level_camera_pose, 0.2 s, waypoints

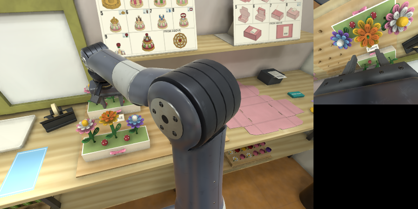R -177 397 456, -3 98 21, -98 1 -19, 57. Base. Head -14 41. Camera 634, 0 66 75, 100 0 0
R456599364497598521402501481057 B500500500 E500500

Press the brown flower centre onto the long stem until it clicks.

R463604373502596527402507483033
